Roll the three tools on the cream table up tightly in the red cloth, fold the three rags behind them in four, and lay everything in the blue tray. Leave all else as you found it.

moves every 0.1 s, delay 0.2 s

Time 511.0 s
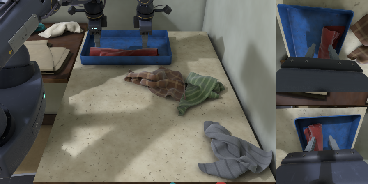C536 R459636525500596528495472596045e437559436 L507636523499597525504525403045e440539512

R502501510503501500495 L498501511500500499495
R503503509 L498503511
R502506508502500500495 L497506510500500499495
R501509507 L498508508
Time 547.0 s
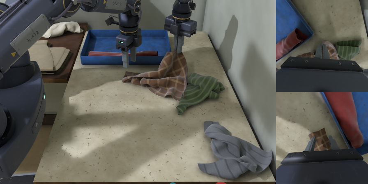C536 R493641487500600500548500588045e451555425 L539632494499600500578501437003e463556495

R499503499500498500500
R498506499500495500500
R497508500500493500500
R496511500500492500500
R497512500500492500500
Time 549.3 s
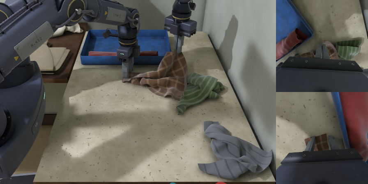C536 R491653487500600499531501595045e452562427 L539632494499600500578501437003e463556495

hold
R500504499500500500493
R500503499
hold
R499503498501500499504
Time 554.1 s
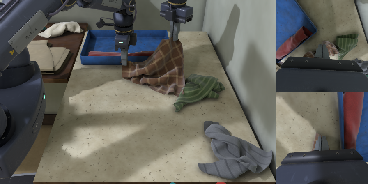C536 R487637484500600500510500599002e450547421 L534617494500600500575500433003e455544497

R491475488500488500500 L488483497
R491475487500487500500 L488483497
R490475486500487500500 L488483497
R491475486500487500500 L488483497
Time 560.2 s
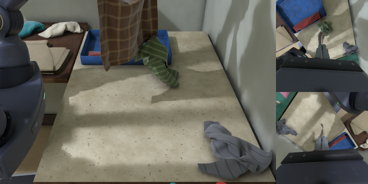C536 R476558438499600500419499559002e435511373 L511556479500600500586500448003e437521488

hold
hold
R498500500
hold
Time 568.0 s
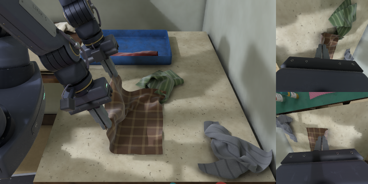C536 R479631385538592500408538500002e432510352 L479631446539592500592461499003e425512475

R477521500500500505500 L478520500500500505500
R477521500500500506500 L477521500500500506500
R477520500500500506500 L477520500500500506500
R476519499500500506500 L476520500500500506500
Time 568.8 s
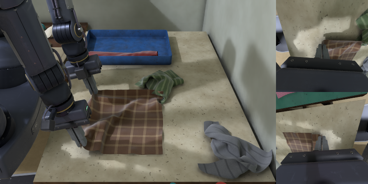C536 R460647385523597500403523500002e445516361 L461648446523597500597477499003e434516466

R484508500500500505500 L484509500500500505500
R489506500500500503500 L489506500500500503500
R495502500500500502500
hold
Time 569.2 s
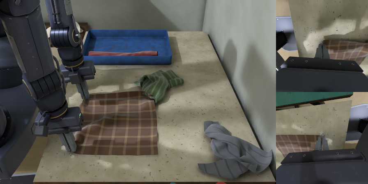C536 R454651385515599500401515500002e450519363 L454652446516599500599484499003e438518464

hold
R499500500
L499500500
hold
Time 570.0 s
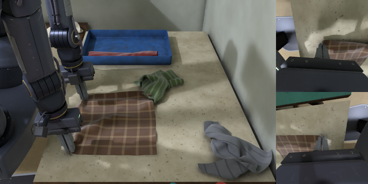C536 R453652385515599500401515500002e450519363 L454652446515599500599485499003e438518464

R497495500
R497492500
R498488501
R498486502
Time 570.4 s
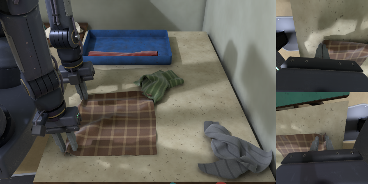C536 R453650385515599500401515501025e447517363 L454652446515599500599485499003e438518464

R498486502
R498487501
R498488501
R499492501
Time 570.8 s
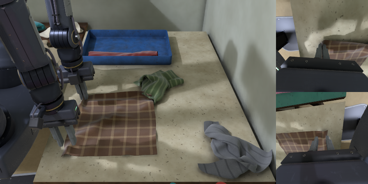C536 R452644386515599500401515501025e440513359 L454652446515599500599485499003e438518464

hold
hold
hold
hold
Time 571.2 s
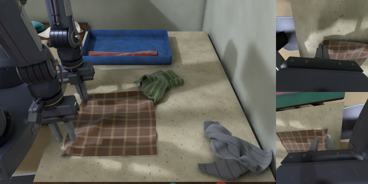C536 R452642386515599500401515501025e437512357 L454652446515599500599485499003e438518464

hold
R501498502500500500540
R504496506500500500540
R511494512500500500540
R516492517500500501540
R520490522500500501540
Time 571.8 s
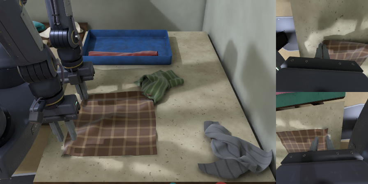C536 R453641388515599500401515501025e438512357 L454652446515599500599485499003e438518464

R522488525500500501527
R523487527500500501500
R524487527
R524487526501500501500
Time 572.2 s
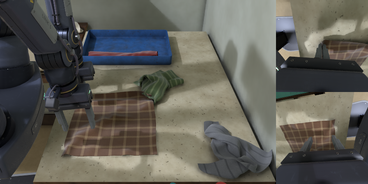C536 R462637397513599499401513501072e441514357 L454652446515599500599485499003e438518464

R525487526501500501500
R525487526500500501500
R524488527500500501500
R524489527500500501500
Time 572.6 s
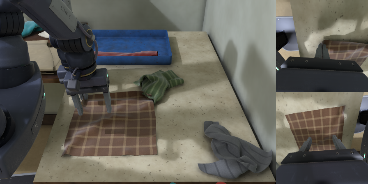C536 R473632408512599500401512501072e446516360 L454652446515599500599485499003e438518464

R525490528500499501500
R525494528500499502500
R525497530501500502500
R526500531501500502500
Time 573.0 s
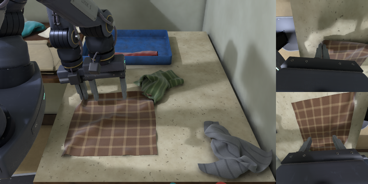C536 R483628419510600500400510500072e453521365 L454652446515599500599485499003e438518464

R526501532500500502500
R526502531500500502500
R525502531500500502500
R526501531500500502500
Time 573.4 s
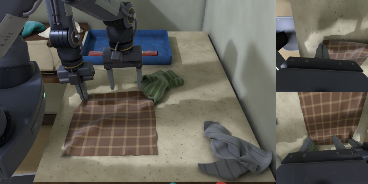C536 R496628433505600500400505500072e461528374 L454652446515599500599485499003e438518464

R526502531500500502500
R525504530501500502500
R523506528501500502500
R519510523
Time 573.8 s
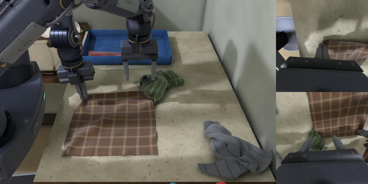C536 R505629444502600500400502501072e468539385 L454652446515599500599485499003e438518464

R517514520500500500500
R514516515
R511514511
R507511507
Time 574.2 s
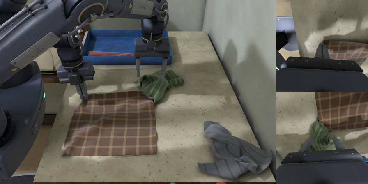C536 R514635454500600500400500501072e471550394 L454652446515599500599485499003e438518464

R503506504
R501502502
hold
hold
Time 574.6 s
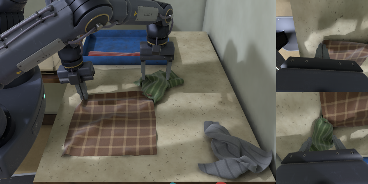C536 R516638456500600500400500501072e472554397 L454652446515599500599485499003e438518464

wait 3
R500499499
hold
hold
R499500499
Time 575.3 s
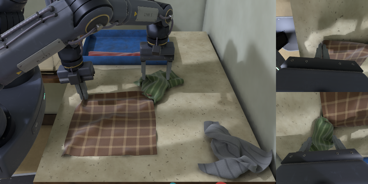C536 R516638456500600500400500501072e472554397 L454652446515599500599485499003e438518464

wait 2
R499501499
R499504499
R499510499
R498514499
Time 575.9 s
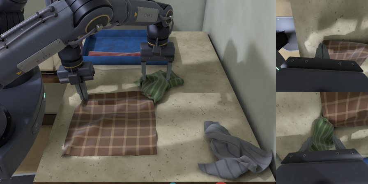C536 R516639456500600500400500501072e472554397 L454652446515599500599485499003e438518464

R498518499
R498520499
R498520498
R499517499
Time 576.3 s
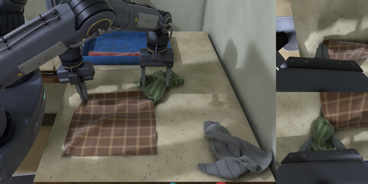C536 R516646456500600500400500500072e474557397 L454652446515599500599485499003e438518464

R499512499
R499507500
hold
hold
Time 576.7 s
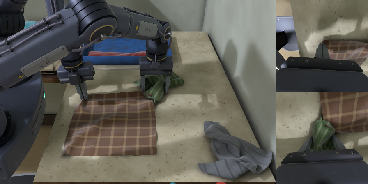C536 R516652456500600500400500501072e474560398 L454652446515599500599485499003e438518464

hold
R499499499500500501497
hold
hold
hold
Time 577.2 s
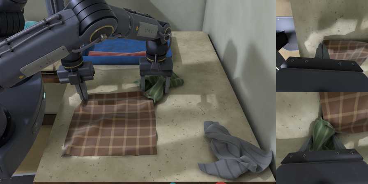C536 R516652456499600500400499501072e475560398 L454652446515599500599485499003e438518464

R499500500500500499497
hold
R499499500500500500497
hold
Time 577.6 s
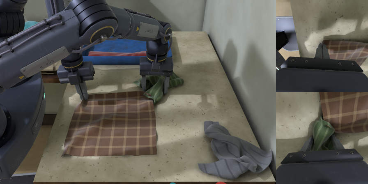C536 R516652456500600500400500501066e474560398 L454652446515599500599485499003e438518464

R499499499500500500497
hold
R500499499500500500497
hold
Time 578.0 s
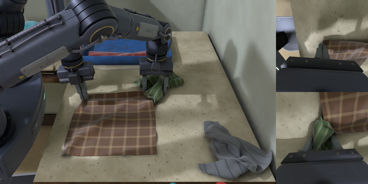C536 R516652456500600500400500501060e474560398 L454652446515599500599485499003e438518464

R499499500500500500497
hold
R499499500500500500497
hold
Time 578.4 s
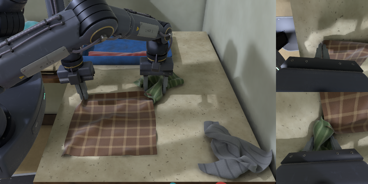C536 R516652456499600500400499501054e474560398 L454652446515599500599485499003e438518464

R499500499501500500497
hold
R499499499500500500497
hold
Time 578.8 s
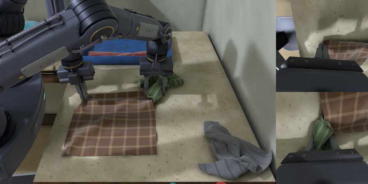C536 R516652456499600500400499501048e475560398 L454652446515599500599485499003e438518464

R499499500500500499497
hold
R500499500500500500497
hold
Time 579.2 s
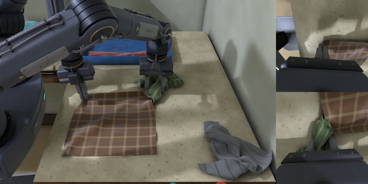C536 R516652456500600500400500501042e474560398 L454652446515599500599485499003e438518464

R499499499500500500497
R499500499
R499499499500500500497
hold
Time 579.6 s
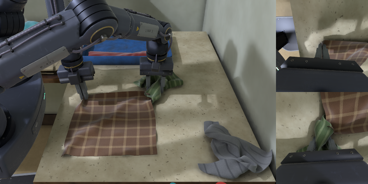C536 R516652456500600500400500501037e474560398 L454652446515599500599485499003e438518464

R500499500500500500497
hold
R499500500500500499497
hold
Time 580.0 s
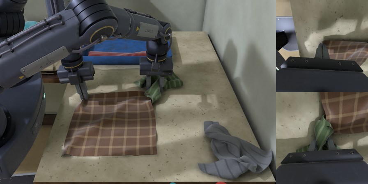C536 R516652456499600500400499501031e475561398 L454652446515599500599485499003e438518464

R499499499500500500497
R500499499
R500499499500500500497
hold
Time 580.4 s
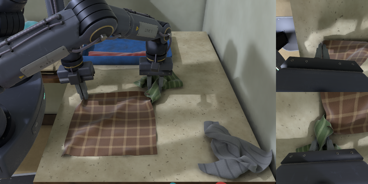C536 R516652456499600500400499501025e474560398 L454652446515599500599485499003e438518464

R499500500500500499497
hold
R500499499500500500497
R500499499
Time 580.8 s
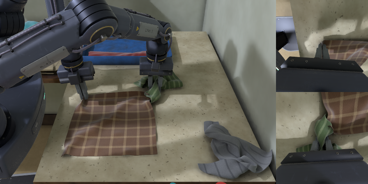C536 R516652456500600500400500501020e474560398 L454652446515599500599485499003e438518464

R500500499501500500497
R499500500
R499499500500500500497
hold
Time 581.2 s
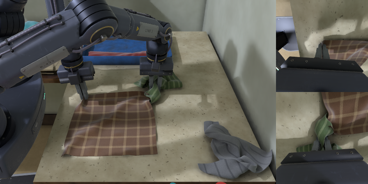C536 R516652456499600500400499501014e475560398 L454652446515599500599485499003e438518464

R499500499500500499497
hold
R500500499500500500497
hold
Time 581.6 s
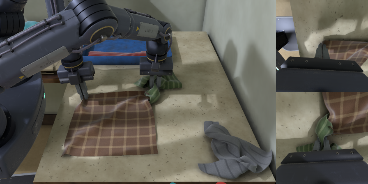C536 R516652456500600500400500501009e474560398 L454652446515599500599485499003e438518464

hold
hold
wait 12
R502499500
R504499500500500498500
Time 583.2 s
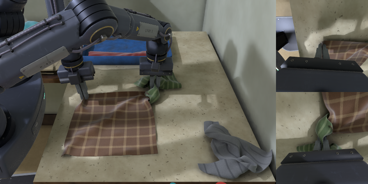C536 R516652456499600500400499501006e475560398 L454652446516599500599484499003e438518464

R506499500
R507498499500499498500
R508498499500499498500
R509498499501500497500
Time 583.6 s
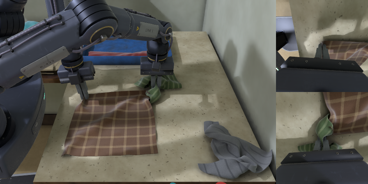C536 R517652456500600500400500501006e474561399 L455652446516599500599484499003e438518464

R509498499
R510497499500500497500
R511497499
R511496499500499497500
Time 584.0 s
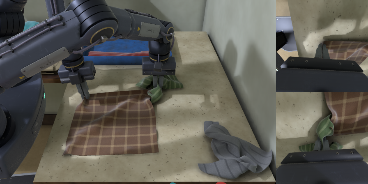C536 R519652456501600500400501501006e475561399 L455652446517599500599483499003e437518464

R513496499501500496500
R499499499500500500500 L499500499500500500500
R497500499
hold
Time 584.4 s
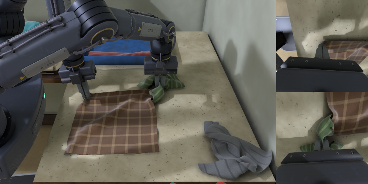C536 R520652456501600500400501501005e475562399 L457651446518598500598482499003e437518464

R502499499500500499497
hold
hold
R502499499500500499507
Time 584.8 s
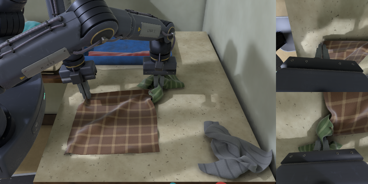C536 R519652456501600499400501501004e475562399 L457651446518598500598482499003e437518464

hold
R502499499500500499490 L496501500500500501490
hold
hold
hold
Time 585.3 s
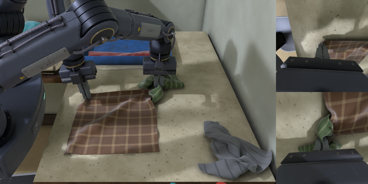C536 R519652456501600499400501501005e475562399 L457651446518598500598482498003e437518464

hold
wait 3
R503499499
R506498499501499498500
R508498499
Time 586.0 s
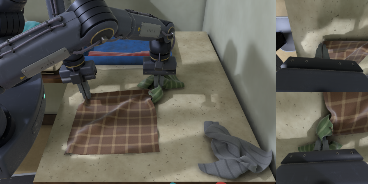C536 R519652456501600499400501501004e475562399 L457651446518598500598482498003e437518464

R510498499
R510498499500500497500
R511498499 L494501500
R512497499
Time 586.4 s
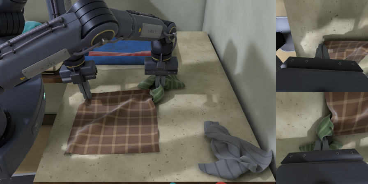C536 R521652456501600500400501501004e475563400 L457651446519598500598481498003e437518464

R513497499501500497500
R514497498501500496500
R514497498
R515496498
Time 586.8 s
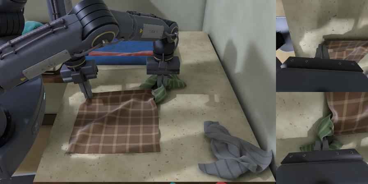C536 R523652456501600500400501501004e475564400 L458651446520598500598480498003e437518464

R516496498500499495500
R517496498
R518496498501499494500
R519496498
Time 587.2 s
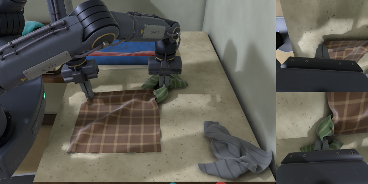C536 R524652456502600499400502501004e475566401 L459650446521598500598479498003e437517464

R499499499500500500500 L499500499500500500500
hold
L494501500
hold
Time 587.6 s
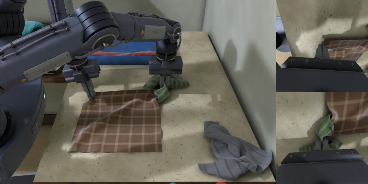C536 R523652456501600499400501501004e475566401 L461650446523597501597477498003e437517464

R503499499
hold
R503499499500500499536 L494502499500500502523
R500499499 L494504499499499503500
R496498498501500499500 L494506499499498504500
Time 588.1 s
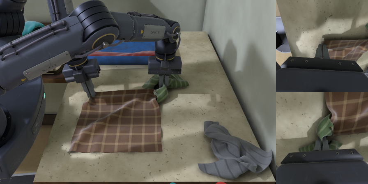C536 R523652457500600499400501501004e475566401 L461650446522597501597478498003e437517464

R496496498
R496494499 L497500499
R497489500 L499495500
R497485499 L499491500
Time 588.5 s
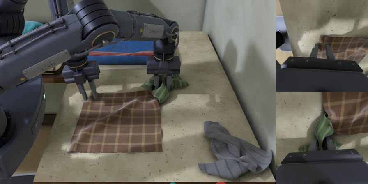C536 R522651456501600500400501501040e475563400 L459651446519598500598481500026e438518464

R498482499 L499490500
R499481499 L498490500
R499481499 L498489500
R499481499 L498489500
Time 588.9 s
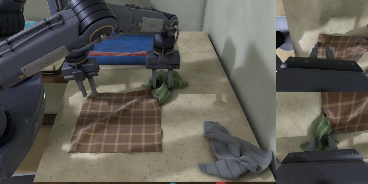C536 R522644456501600500400501501040e474560399 L459648446519598500598481500026e434516468

R499482499 L499490500
R499483499 L499490500
R499488499 L499493500
hold
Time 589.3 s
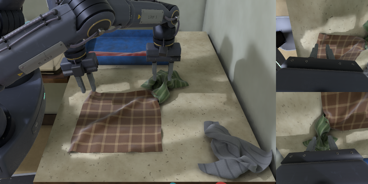C536 R522637456501600500400501501040e473556398 L459643446519598500598481500026e430514474

hold
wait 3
L500500499
hold
hold
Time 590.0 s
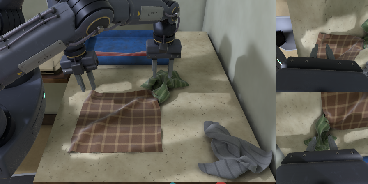C536 R522636456501600500400501501040e473555398 L459643446519598500598481500026e430514474

hold
R499498496500500500506 L501497500500500500539
R498496490 L504495501499500501500
R498493482 L508491504
R497491474 L512487506500500501500
